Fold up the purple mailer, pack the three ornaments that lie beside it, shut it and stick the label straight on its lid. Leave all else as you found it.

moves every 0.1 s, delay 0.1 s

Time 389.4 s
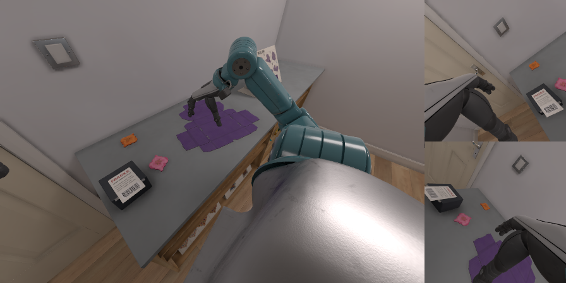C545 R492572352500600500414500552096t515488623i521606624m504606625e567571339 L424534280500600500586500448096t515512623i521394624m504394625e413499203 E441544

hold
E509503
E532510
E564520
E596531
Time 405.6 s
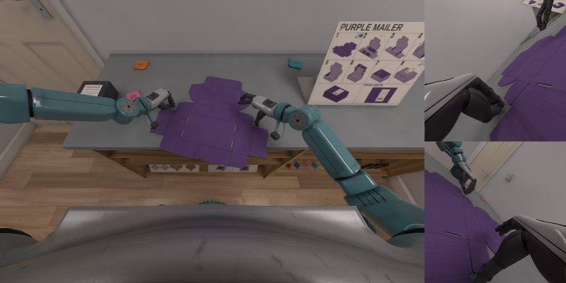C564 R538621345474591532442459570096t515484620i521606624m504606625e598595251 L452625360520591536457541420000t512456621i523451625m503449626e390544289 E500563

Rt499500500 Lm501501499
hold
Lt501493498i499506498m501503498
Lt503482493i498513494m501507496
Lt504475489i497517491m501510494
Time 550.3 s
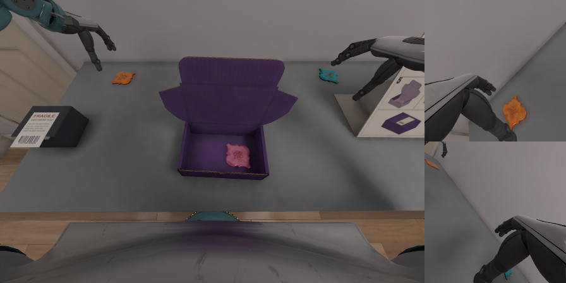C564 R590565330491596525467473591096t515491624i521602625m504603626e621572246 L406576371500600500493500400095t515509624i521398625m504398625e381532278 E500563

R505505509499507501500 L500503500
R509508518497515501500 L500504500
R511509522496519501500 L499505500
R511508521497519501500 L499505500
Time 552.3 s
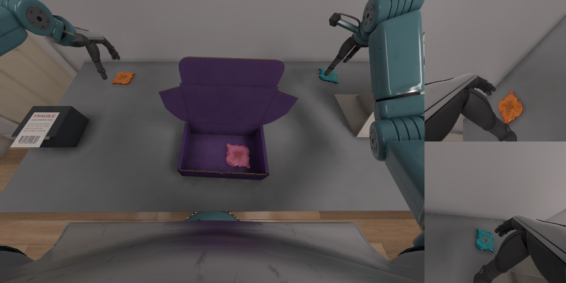C564 R611582370501600504577497563096t515491624i521602625m504603626e599565284 L405584371500600500493500400095t515509624i521398625m504398625e380535277 E500563

R511509522497518501500 L500504500
R510509520498517500500 L500504500500500500500
R506505512499511500500 L500503500
hold
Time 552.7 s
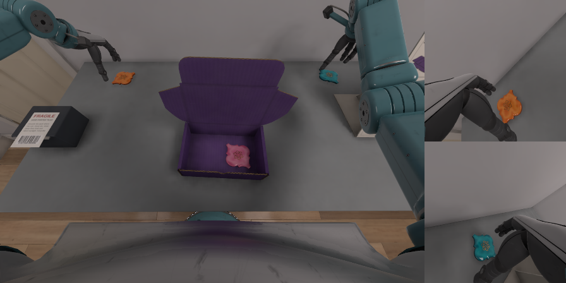C564 R615586378500600500591500542096t515491624i521602625m504603626e589554295 L405586370500600500493500400095t515509624i521398625m504398625e381535277 E500563

hold
L500500500
hold
hold
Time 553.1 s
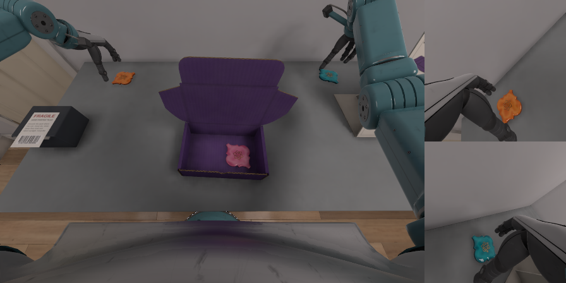C564 R616586378500600500591500541096t515491624i521602625m504603626e587552296 L405586371500600500493500400095t515509624i521398625m504398625e381536277 E500563

hold
R501500500 L500499499
hold
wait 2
R512514502500502500500t500498500i500502500m500502500 L501515511t500498500i500502500m500501500
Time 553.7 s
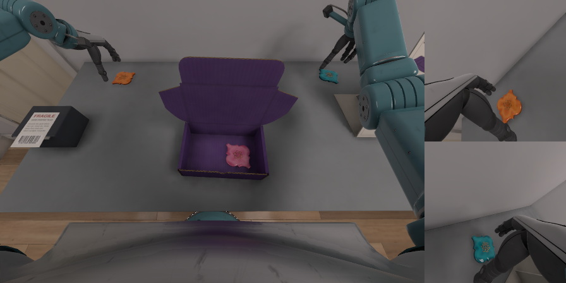C564 R616586378500600500591500541096t515491624i521602625m504603626e587552296 L405586370500600500493500400095t515509624i521398625m504398625e380536277 E500563

R523527504500505500500t500496499i500504499m500504500 L502529520i500501500
R520529504 L502530518t500499500
R509521502500502500500 L501520509
R503515500 L500514502
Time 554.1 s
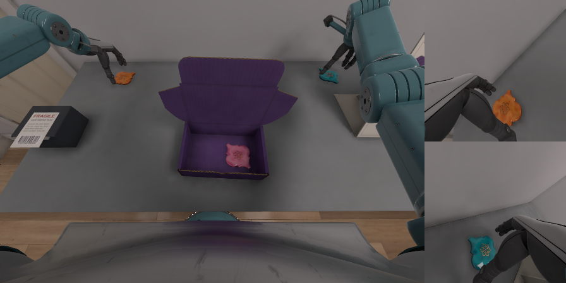C564 R622594379499600500593501537096t515488623i521606624m504606626e585548298 L405595376500600499493499400093t515507624i521399625m504399625e385539282 E500563

R501514500 L500513500
R500510501 L500509500
hold
hold
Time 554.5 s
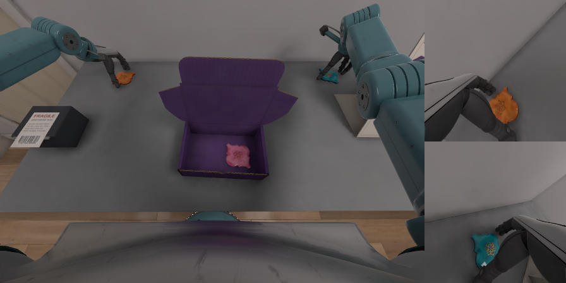C564 R623600379500600500593500536096t515488623i521606624m504606626e583547299 L405600377500600500493500400093t515507624i521399625m504399625e386542283 E500563

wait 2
Rt500503501i500497501m500497500 Lt500496500i500504500m500503500
Rt500505502i500495502m500495500 Lt500494500i500506500m500505500
Li500506500m500505500
Rt500504501i500495501m500495500 Lt500495500i500506500m500505500
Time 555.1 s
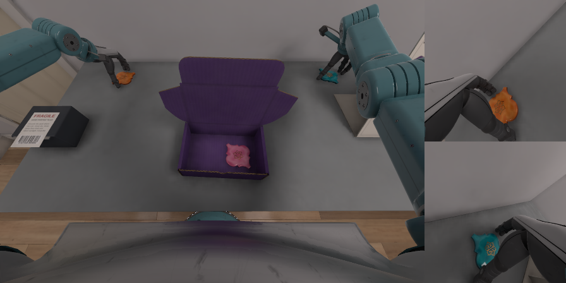C564 R623600380500600500593500536096t515490624i521604625m504605625e582547299 L405600377500600500493500400086t515503624i521403625m504402625e386542283 E500563

R500500500500500500500t500505500i500498500m500495500 Lt500494500i500506500m500505500
Rt500505500m500494500 Lt500494500i500506500m500505500
Rm500494501 Lt500495500i500506500m500505500
Rt500504499m500494500 Lt500495500i500506500m500505500
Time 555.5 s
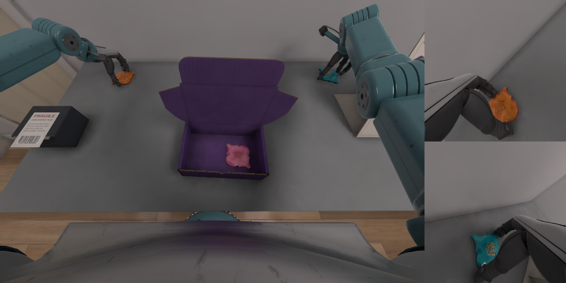C564 R623600380500600500593500536087t516497625i521596627m504600625e582547299 L405600377500600500493500400073t515497624i521410625m504408625e386542283 E500563

Rt500505500i501504498m500495500 Lt500495500i500501500m500505500
Rt499505500i501508498m500495500 Lt500499500i500499500m500505500
Rt499501500m500495500 Lm500505500
Rm500495500 Lt500496500i500504500m500501500
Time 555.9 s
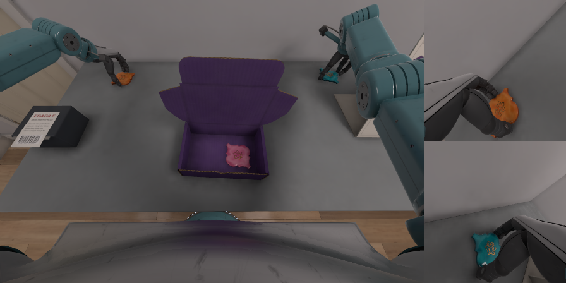C564 R623600380500600500593500536080t515500624i521598627m504594625e582547299 L405600377500600500493500400067t515494624i521412625m504413625e386542283 E500563

Rt500502500m500499500 Lt500493500i500505500
Rt500508501i500498501
Lt500492500i500504500m500502500
Ri500497501m500498500 Lt500493500
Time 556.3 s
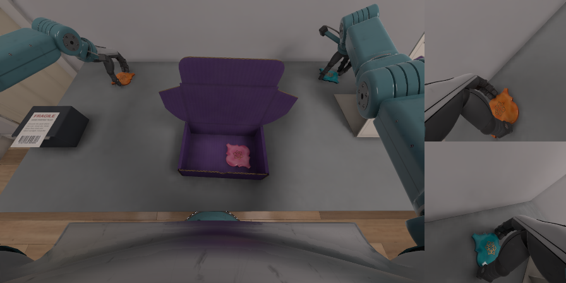C564 R623600380500600500593500536082t515501624i521603625m504592625e582547299 L405600377500600500493500400066t515494624i521414625m504413625e386542283 E500563

Rt500504500m500496500
R500501500
hold
hold
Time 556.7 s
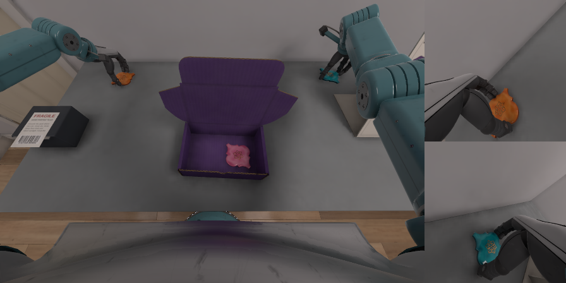C564 R623600380500600500593500536079t515504625i521600626m504594625e582547299 L405600377500600500493500400065t515494624i521414625m504413625e386542283 E500563

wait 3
R500500500
hold
L500500500
hold
hold
R492500498500496500500 L502500491500501500500
R484500495500492500500 L505500482500502500500
R480501491500490500500 L506501476500502500500e484495483
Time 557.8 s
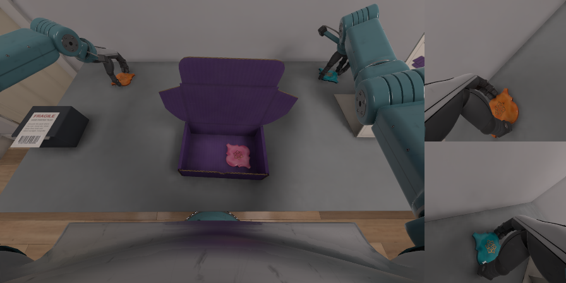C564 R621600379500600500592500540078t515504624i521600626m504593625e584550298 L406599374500600500492500400064t515493624i521414625m504413625e385542282 E500563

R476501491500489501500 L507501473500503500500t500494500i500505500m500503499
R470501489500486501500i500499500 L509502466499504500500i500506500m500504499
R464502488499483500500 L511502460499504500500m500504500
R462502486499481500500t499504500m501496500 L511502457499504500500t500496500
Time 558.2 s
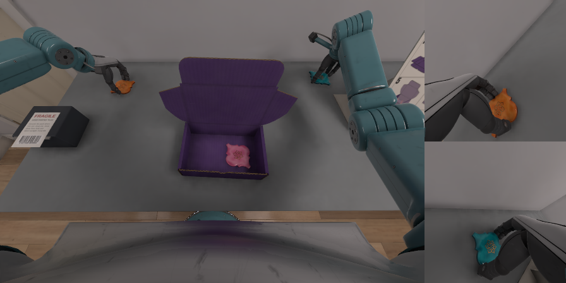C564 R610600375500600501583500556077t515504624i521599626m504593625e590565290 L409600362500600501488501401060t515490624i521416625m504415625e378540274 E500563

R462502486499481501500m501495500e509519484 L511503456499504500500t500495500i500505500
R462502487500482501500i500499500 L512503456499505500500t500495500i500504500m500503500
R462502487499482500500t500504500 L512503456498505499500i500504500
R462502487499481500500m500496500 L511504456498504499500
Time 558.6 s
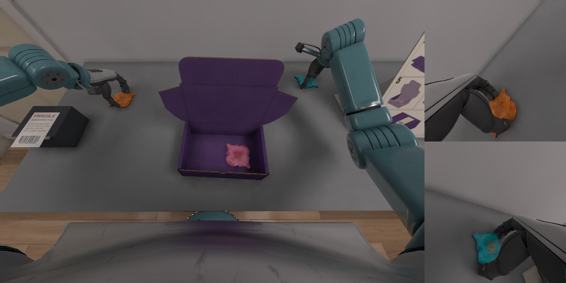C564 R594600369500600501565499576077t514505624i521599626m504593625e593573283 L414599344500600502482501402055t515487624i521418625m504416625e370539261 E500563

R466502484499481501500 L511504456498504500500
R473502480499482501500 L512504456498505500500
R482502476499482501500 L510504462498504500500
R490502471499482501500 L506504478
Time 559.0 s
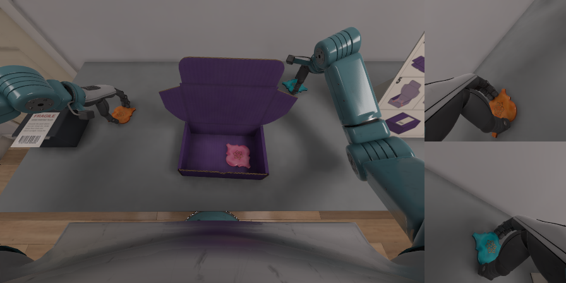C564 R582600362501600500543500590077t515505624i521599626m504593625e595578278 L419599326500600501476501403055t515487624i521418625m504416625e366538249 E500563

R496502467499482501500 L502504492
R499502466499481500500
R500502465499481500500e528498468
R501502464499482501500
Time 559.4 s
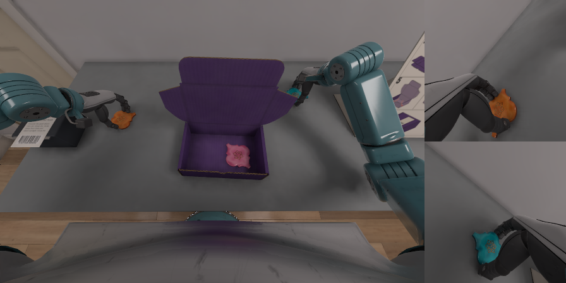C564 R580600348501600500517499598077t515505624i521600626m504593625e604581266 L420599323500600501475501403055t515487624i521418625m504416625e365538246 E500563

R501502464499482501500
R501502465499482501500
R501501465499482500500
R501502465499482500500
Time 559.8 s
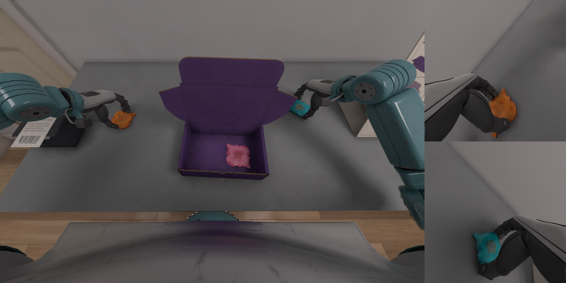C564 R580600333500600501491499600077t515505624i521600626m504593625e615579252 L420599323500600501475501403054t515487624i521418625m504416625e365538246 E500563

R501502470499484501500
R500502483499491501500
Rt501504500m500495500
hold
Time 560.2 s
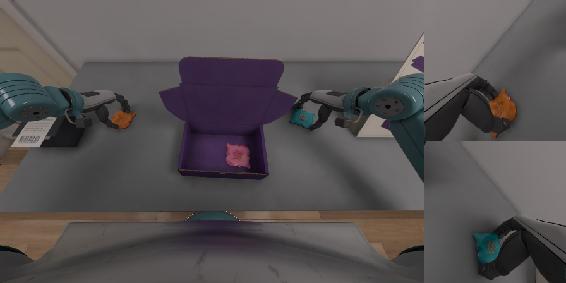C563 R580600324500600500474500596077t515505624i521600626m504593625e621574241 L420599323500600501475501403054t515487624i521418625m504416625e365538246 E500563

hold
B497500500
B488500500
R501501500 B475500500
B461500500
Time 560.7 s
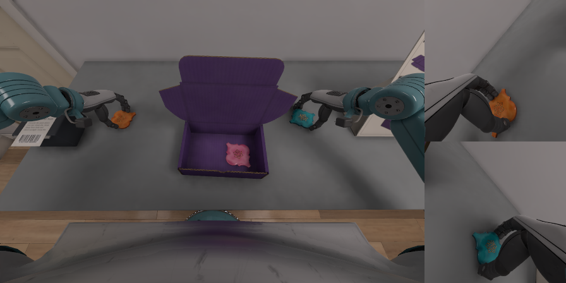C564 R580600323500600500473500596077t515505624i521600626m504594625e622574240 L420599323500600501475501403054t515487624i521418625m504416625e365538245 E500563

B450500500
B443500500
B441500500
B444500500
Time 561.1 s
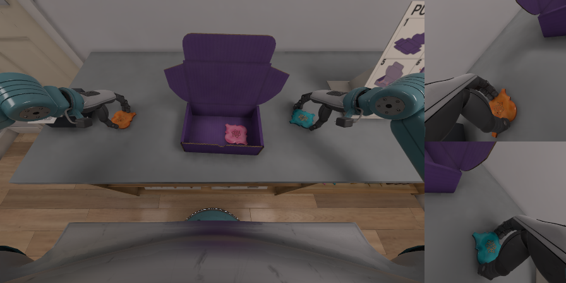C564 R580600323500600500473500596077t515505624i521600626m504593625e622574241 L420599323500600501475501403054t515486624i521418625m504416625e365538246 E500563

B451500500
B462500500
B475500500
B490500500
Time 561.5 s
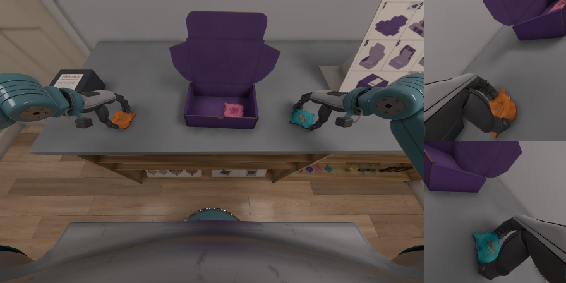C563 R580600324500600500474500596077t516505624i521600626m504593625e622574241 L420599323500600501475501403054t515487624i521418625m504416625e365538247 E500563

hold
Rt500505500i499497501m501494500
hold
hold
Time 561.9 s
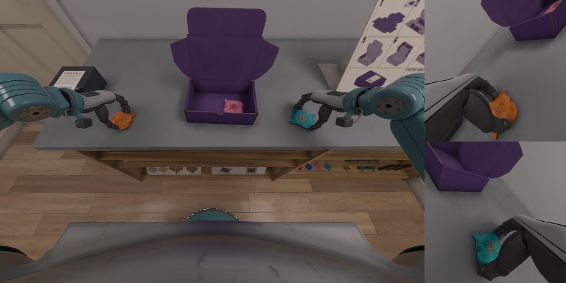C563 R580600323500600500474500596077t516504624i521599626m504592625e622574241 L420599323500600500475500403054t515488624i521420625m504418625e365538246 E500563

hold
Rt499507500i501500500m500497500 L500501501500500500500
hold
Re498497497 L500502501e501495501
Re496494495 Le502492502
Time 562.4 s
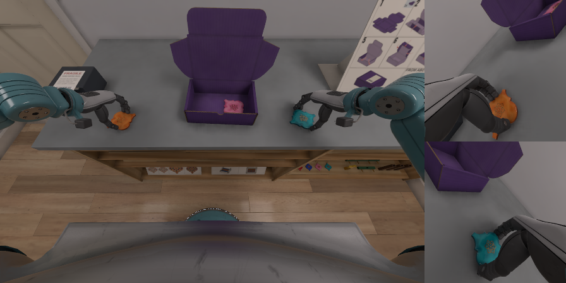C564 R580600323500600500474500597076t516504624i522598626m504592625e622574241 L420599322500600501475501403053t515488624i521420625m504418625e365538246 E500563

R500502500e495492494 Le503490503
Re494491494 L500503501e503489503
Re494489493 Le503487503
Re493488493 Le504486503
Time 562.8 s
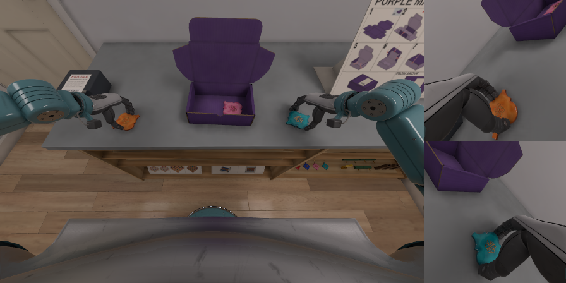C564 R580607327500600500474500597076t515505624i522599626m504592625e620577243 L420606326500600500475500403053t515487624i521421625m504419625e366541250 E500563

Re492488493 Le504486503
Re492488493 Le505487503
Re493488494 Le505487503
Re493488495 Le505488503
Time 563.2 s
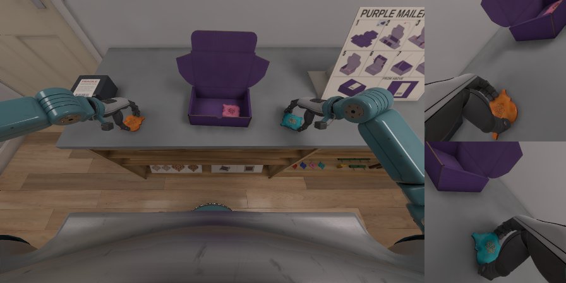C563 R580616332500600500474500597076t515505624i522599626m504592625e617581245 L420615331500600500475500403053t515487624i521421625m504419625e367544256 E500563

R500502500e493489495 L499502500e505489502
Re494490496 Le504491502
R500501500e495492497 Le504493502
Re496494498 L500501501e503495502
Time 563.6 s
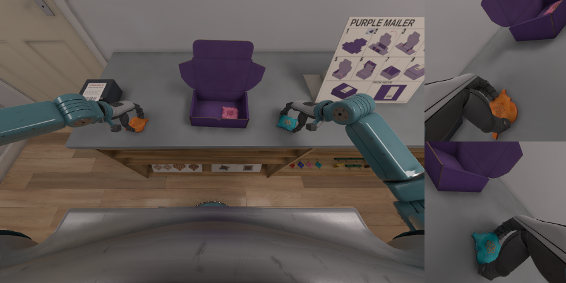C563 R580623335500600500474500596076t515505624i522599626m504592625e614583246 L420622334500600500475501403053t515487624i521420625m504418625e369546260 E500563

Le502497501
hold
hold
R500501498t500504500i499499500m500496500
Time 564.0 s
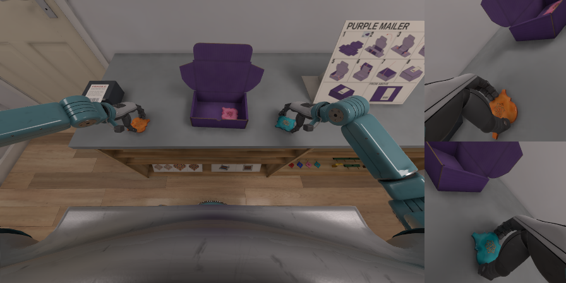C563 R580626336500600500474500597076t515505624i522599626m504592625e613584246 L420625335500600500475500403053t515487624i521420625m504418625e370547261 E500563

R500501487t500502500m500498500 Lt500498500i500500501m500499500
R500501474t500499500i501500500m500499500 L499502501t500503500i500495500m500496500
R500501466i501501500m500501500 L499503500t500508500i500490500m500492500
R500501466t500498500i500502500m500501500 L500503499t500509500i500489500m500492500
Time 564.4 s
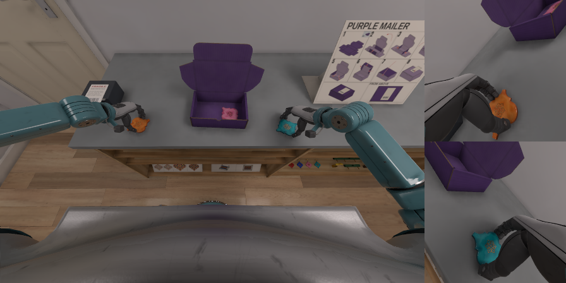C563 R580626329500600500474500596077t515505624i522600626m504593625e615583242 L420625335500600501475501403056t515488624i521419625m504416625e370547261 E500563

R500500469t500497500i500502500m500502500 L500503494499501500500t500509500i500491500
R501500472t500496500i500502499m500503500 L500501487t500505500i500497500
R501500477t500491500i500503499m500504500 L499500476t500502500
R500499483501500500500t500493501 L499500468t500499500i500501500
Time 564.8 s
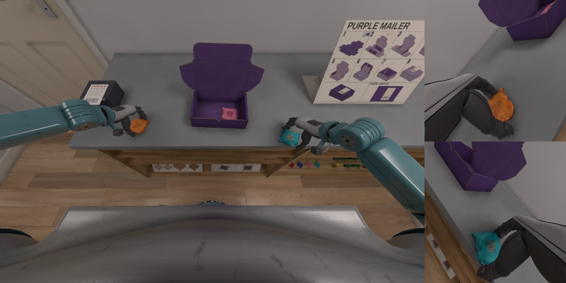C564 R580626317500600500474500597083t515501624i522601626m504597625e620579230 L420626331500600500474500404074t515498624i521408625m504409625e369547260 E500563

R500498488504500501500i499505498 L500500466t500499500
R500496492508501502500t501500500m501500501 L500500468m501501501
R500495494513500504500 L500500475
R501494495516500504500i500502500 L500500482500500500500
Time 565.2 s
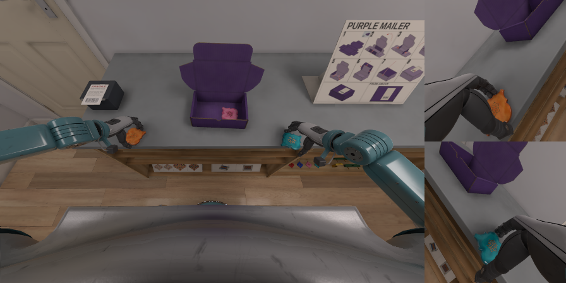C564 R580625312498600509475491596090t515496624i521602625m504599625e620577221 L420626318500600500474500403073t515497624i521409625m504409625e366545250 E500563

R502499495517500505500i500501500m500499500 L499499487503500500500m500502500
R502504494518500505500i500499500 L499498489506500499500
R502507493518500504500i500497500 L499496492512500497500
R502507493517500504500i500496500 L499495495516500495500
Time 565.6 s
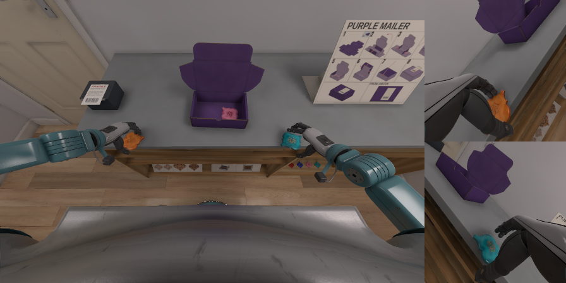C564 R580624311491595530475469592090t515496624i521602625m504598625e616578207 L420625313501600505474505404073t515497624i521409625m505410626e364543245 E500563

R501505496511500503500i500497500 L498499495518500495500m500499500
L499505495518500495500
L499508494519500495500
L500508494518500495500
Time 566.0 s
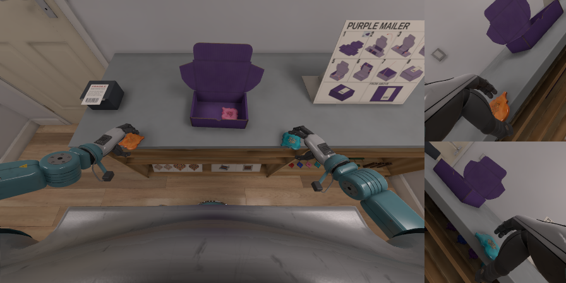C564 R581626310488588545477453585087t515496624i521598625m504598625e612578201 L419625311508594532476533409073t515497624i521409625m504409626e364542239 E500563

L501505495512501496500
hold
hold
L500500501501500500500
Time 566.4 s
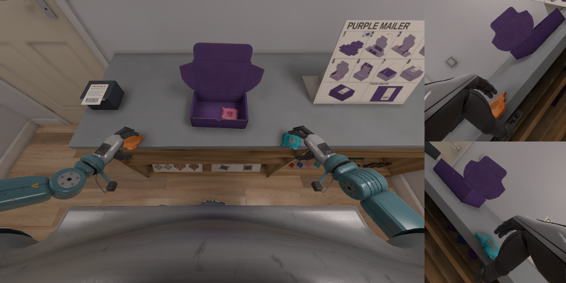C564 R581626310488588545477453585087t515496624i521598625m504598625e612578201 L419627310512589545477546414073t515497624i521409625m504409626e364545239 E500563

hold
L500500500
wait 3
L500500501
R500500501
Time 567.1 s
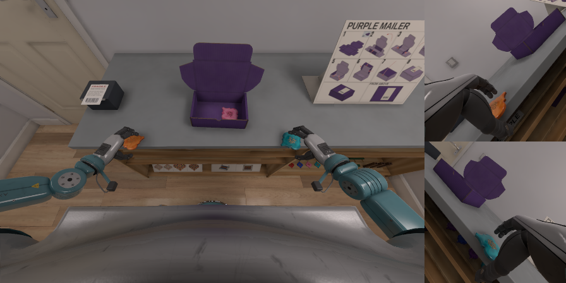C564 R581626310488588545477453585087t515496624i521598625m504598625e612578201 L419627310512588545477547415073t515497624i521409625m504409626e364545239 E500563

hold
hold
hold
R500500501504500501500t500507500i500495500m500495500 L500500500504500499500t500495500i500505500m500505500
R500500502508500502500 L500501500508500498500
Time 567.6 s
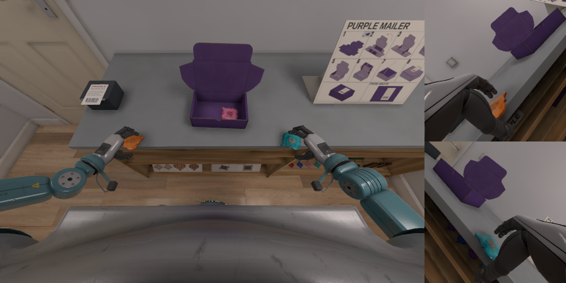C564 R581626310488588545477453585087t515496624i521598625m504598625e612578201 L419627310512588545477547415073t515497624i521409625m504409626e364546239 E500563

R499501502510501503500t500506500m500495500 L500501500509500497500t500495500i500505500m500505500
R499501502510501503500t499506500i501496500m500495500 L500501501509500498500t500496500i500505500m500505500
R499500502510500502500t499506500i501496500m500495500 L501501502510500498500t500496500i500505500m500505500
R499500503510500502500t500506500i500496500m500495500 L501501501510500497500t500496500i500505500m500505500
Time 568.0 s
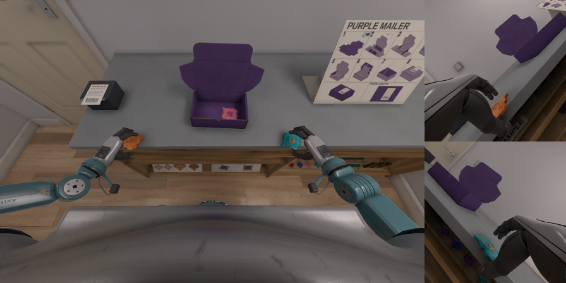C564 R580626311485581556480442579074t515503624i521592625m504592625e610580199 L419627311515582556479558421061t515492624i521415625m505415626e365548240 E500563

R499501503510500503500t500505500i500495500m500495500 L501501501510500497500t500496500i500505500m500505500
R499501503509500503500t500505500i500495500m500495500 L501501501509500497500t500496500i500505500m500505500e504511508
R499501501506500502500t500505500i500495500m500495500 L501502500506500498500t500496500i500505500m500506500
R500501499t500504500i500495500m500495500 L499501499t500496500i500505500m500506500
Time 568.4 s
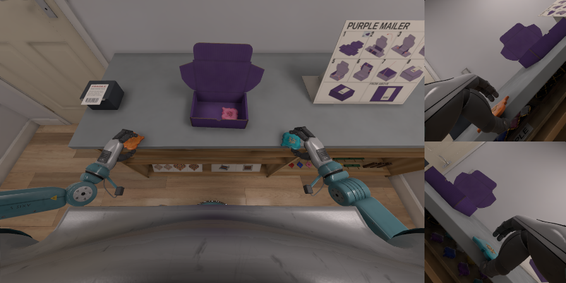C564 R580625313482573566481432571063t515510624i521587625m504586625e609581200 L420627312518573566481568429052t515488624i521421625m505421626e366553243 E500563

Rt500504500i500495500m500495500 Lt500496500i500505500m500506500
R501501498t500504500i500495500m500495500 L499501498t500496500i500505500m500506500
R501501498t500504500i500495500m500495500 L499501498t500496500i500505500m499506500
R501501497t500503500i500495500m500495500 L499501497t500496500i500505500m499506500
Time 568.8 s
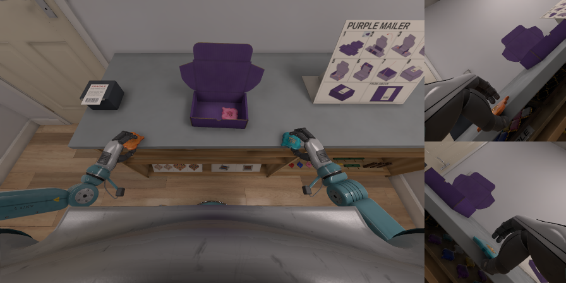C564 R580626312482570569482429568050t515515624i521580625m505580626e608581199 L420627311519571568482571432039t515482624i521428625m505429626e366554243 E500563

Rt500504500i500495500m500495500 Lt500495500i500505500m500506500
R500501498i500495500m500495500 L500501498t500495500i500505500m500506500
R501501498t500504500i500495500m500495500 L500502498t500495500i500505500m500506500
R501502497t500504500i500495500m500495500 L500502497t500495500i500505500m500501499
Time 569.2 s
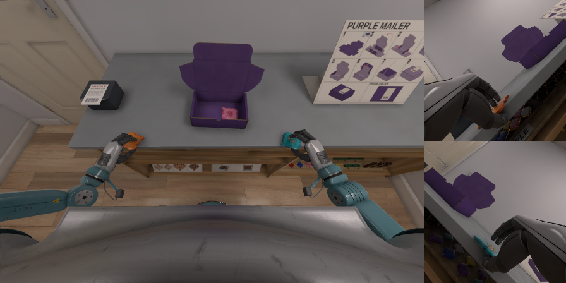C564 R580626312482571568482429568040t515519624i521574626m505573625e608581199 L419627310519571568482571432027t515477624i521434625m504436626e366554243 E500563

Rt500504500i500495500m500495500 L499503497t500495500i500505500
R500501498t500504500i500495500m499495500 L499503497t500495500i500505500
R500500498t500504500i500494500m499495500 L499501498t500495500i500501500
R500499497t500504500i500494500m500495500 L499499498t500497499i500505498
